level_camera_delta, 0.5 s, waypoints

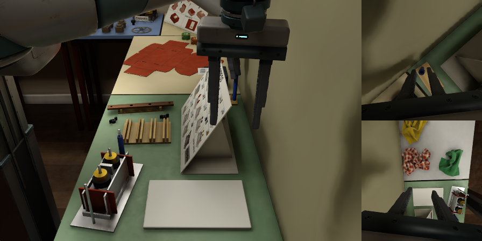R 89 309 484, 0 100 0, -98 0 19, 60. L 232 624 1329, 20 97 -13, -55 0 -83, 33. Base. Camera 758, -1 54 84, 100 1 0

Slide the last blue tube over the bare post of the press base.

R500500500 L500512499500500500500 B500500500
